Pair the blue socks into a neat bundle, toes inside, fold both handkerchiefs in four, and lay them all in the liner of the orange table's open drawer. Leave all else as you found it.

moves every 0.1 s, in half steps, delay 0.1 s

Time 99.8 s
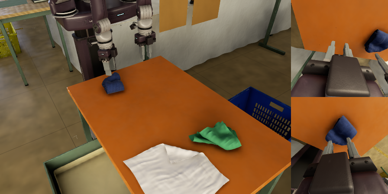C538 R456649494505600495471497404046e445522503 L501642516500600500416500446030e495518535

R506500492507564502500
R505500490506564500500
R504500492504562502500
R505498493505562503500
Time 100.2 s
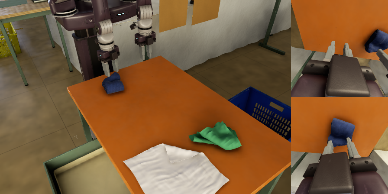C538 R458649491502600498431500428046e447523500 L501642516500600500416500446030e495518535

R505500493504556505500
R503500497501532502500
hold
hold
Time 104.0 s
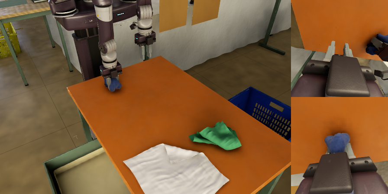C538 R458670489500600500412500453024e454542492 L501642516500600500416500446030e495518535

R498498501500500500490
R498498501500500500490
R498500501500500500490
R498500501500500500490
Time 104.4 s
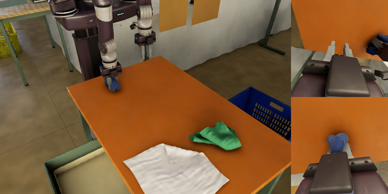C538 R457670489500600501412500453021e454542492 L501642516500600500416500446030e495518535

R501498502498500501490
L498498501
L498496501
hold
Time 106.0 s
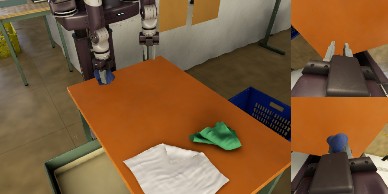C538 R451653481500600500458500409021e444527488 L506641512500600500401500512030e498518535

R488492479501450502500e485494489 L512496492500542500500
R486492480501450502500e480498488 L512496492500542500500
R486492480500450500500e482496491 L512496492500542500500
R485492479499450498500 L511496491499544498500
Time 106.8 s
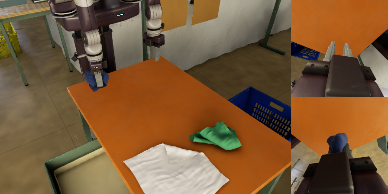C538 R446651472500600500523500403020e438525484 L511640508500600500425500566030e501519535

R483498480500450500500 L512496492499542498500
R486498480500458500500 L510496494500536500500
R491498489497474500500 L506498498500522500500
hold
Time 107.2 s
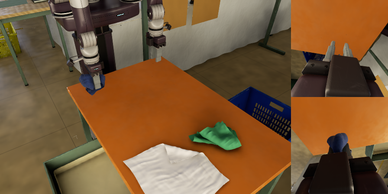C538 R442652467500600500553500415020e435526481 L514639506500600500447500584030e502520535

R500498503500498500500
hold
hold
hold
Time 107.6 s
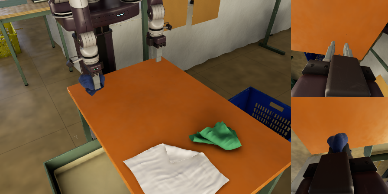C538 R443652468500600500553500415020e435526481 L514640506500600500447500585030e502520535

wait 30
B501500500
B503500500
B505500500
L500498500 B507500500
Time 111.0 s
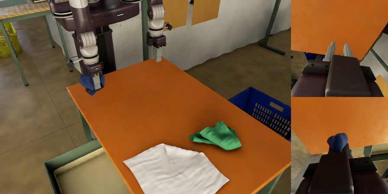C538 R443651467500600500553500415020e435526480 L514639506500600500447500585030e503520534

B508500500
B508500500
B509500500
B510500500
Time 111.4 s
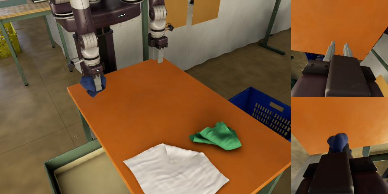C538 R445652464500600500553500415020e436526478 L516639503500600500447500585030e504520532

B510500500
B510500500
B511500500
B511500500
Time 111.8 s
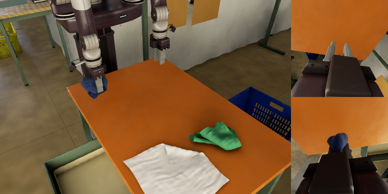C538 R447652461500600500553500415020e439526474 L518639500500600500447500585030e506520528

B510500500
B509500500
B508500500
B507500500
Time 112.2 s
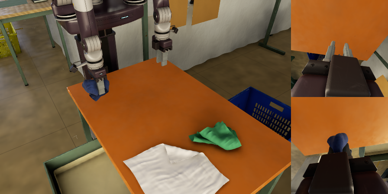C538 R449652457500600500553500415020e441526471 L520639496500600500447500585030e508520525

B505500500
B504499500
hold
B501500500
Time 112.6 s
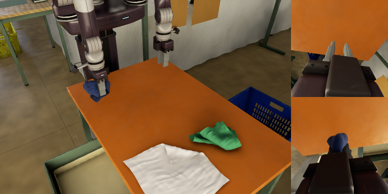C538 R450652455500600500553500415020e442526469 L522639494500600500447500585030e510520523

B501500500
B503500500
B504500500
B505500500
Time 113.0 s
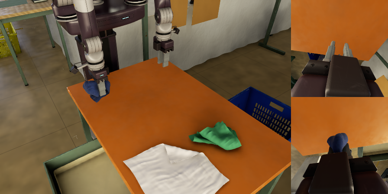C538 R450651455500600500553500415020e442526468 L522639493500600500447500585030e510520522

B507500500
B508500500
B509500500
B510500500
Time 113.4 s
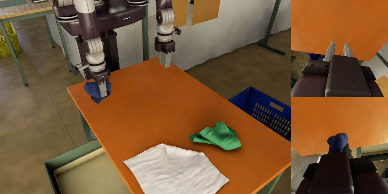C538 R452652452500600500553500415020e444526465 L523639491500600500447500585030e512520519

B510500500
B510500500
B510500500
B511500500
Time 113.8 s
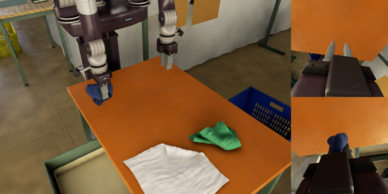C538 R454652449500600500553500415020e446526462 L526639487500600500447500585030e514520516

B510500500
B509500500
B508500500
B507500500
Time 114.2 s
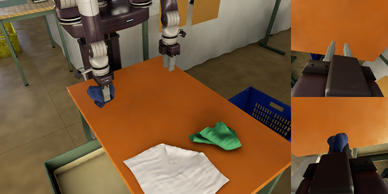C538 R457652445500600500553500415020e449526458 L528639483500600500447500585030e516520512

B506500500
B504500500
B502500500
hold
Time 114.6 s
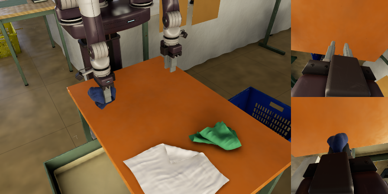C538 R458652443500600500553500415020e450526457 L529639482500600500447500585030e517520511

B501500500
B503500500
B504500500
B506500500
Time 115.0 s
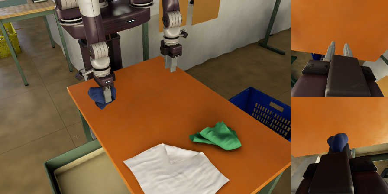C538 R458651443500600500553500415020e450526456 L529639482500600500447500585030e518520510

B507500500
B508499500
B509499500
B510500500
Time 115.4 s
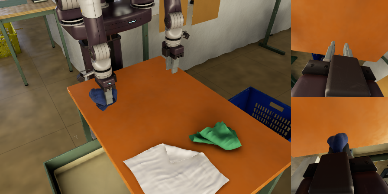C538 R460652440500600500553500415020e452526454 L531639479500600500447500585030e519520508

B510500500
B510500500
B511500500
B511500500
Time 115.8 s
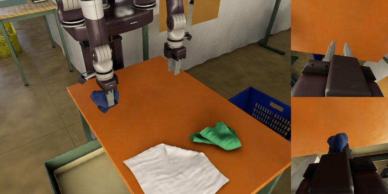C538 R462652436500600500553500415020e454526449 L533639475500600500447500585030e522520503

B510500500
B509500500
B508500500
B507500500
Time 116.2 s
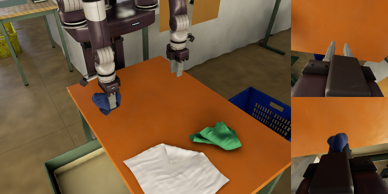C538 R464652433500600500553500415020e457526446 L536639471500600500447500585030e524520500

B505500500
B504500500
hold
B502500500
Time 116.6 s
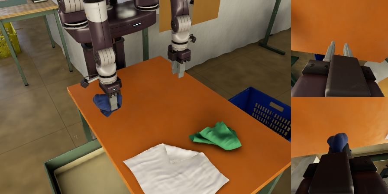C538 R465652431500600500553500415020e457526444 L537639470500600500447500585030e525520498

hold
B502500500
B504500500
B506500500
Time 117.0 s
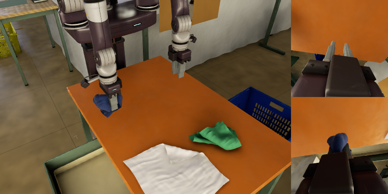C538 R466652430500600500553500415020e458526443 L537639469500600500447500585030e525520497

B507500500
B508500500
B509500500
B509499500
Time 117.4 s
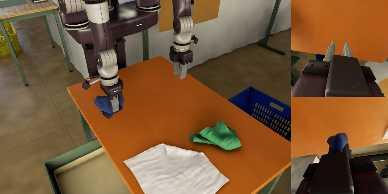C538 R467652428500600500553500415020e459526441 L539639467500600500447500585030e527520495

B510499500
B510500500
B511500499
B510500500
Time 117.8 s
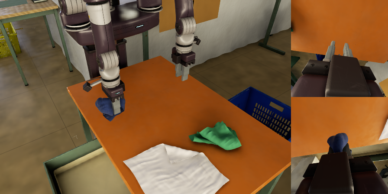C538 R469652424500600500553500415020e461526438 L540639463500600500447500585030e529520492

B510500500
B509500500
B508500500
B507500500
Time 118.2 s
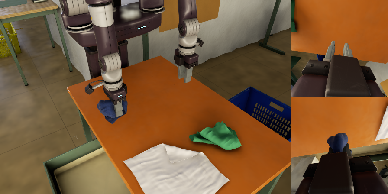C538 R472652421500600500553500415020e463526434 L543639459500600500447500585030e531520488

B506500500
B504500500
B502500500
hold
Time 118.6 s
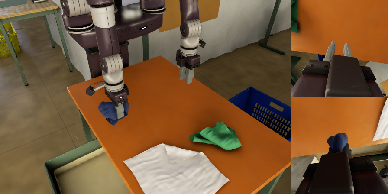C538 R473652419500600500553500415020e465526432 L544639457500600500447500585030e532520486

B502500500
B504500500
B506500500
B507500500
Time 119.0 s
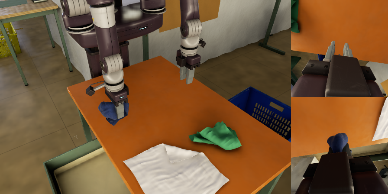C538 R473651418500600500553500415020e465526431 L544639457500600500447500585030e533520485

B509500500
B510500500
B510500500
B509500500
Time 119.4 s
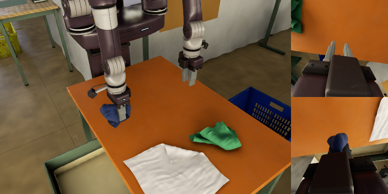C538 R476652415500600500553500415020e468526428 L547639453500600500447500585030e535520481

B508500500
B507500500
B505499500
hold
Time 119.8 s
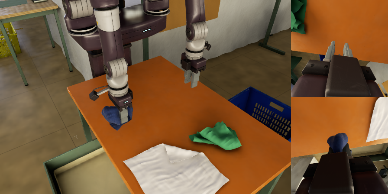C538 R477652412500600500553500415020e469526425 L548639451500600500447500585030e537520479

hold
hold
hold
hold
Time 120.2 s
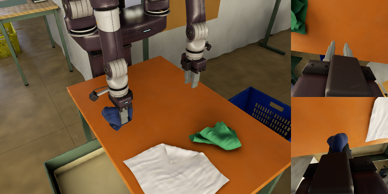C538 R477652412500600500553500415020e469526425 L548639450500600500447500585030e537520479

hold
hold
hold
hold
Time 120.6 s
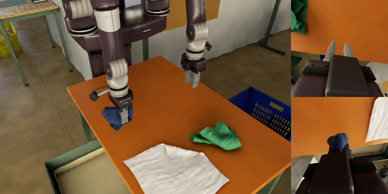C538 R477652411500600500553500415020e469526425 L548639450500600500447500585030e537520479

hold
Re498500501 Le505496488
hold
hold
hold
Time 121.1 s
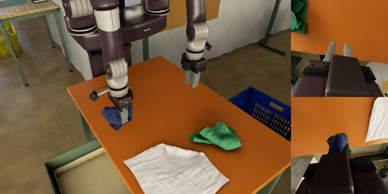C538 R477652411500600500553500415020e469526425 L549639450500600500447500585030e537519477

hold
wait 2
R471502485 L508508485486502493503
R443506467 L511514470473502489500
R435508463 L504514465470504489500
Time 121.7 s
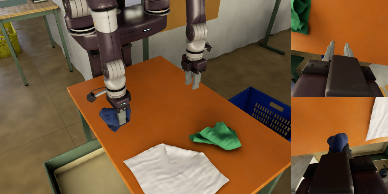C538 R472652408500600500553500415020e464527422 L550641447504599491448510585033e537520477

R440508467 L509510474477502488500
R444506468 L514510483481502487500
R439506465 L514510480480502486500
R423510455 L515514471473502481500
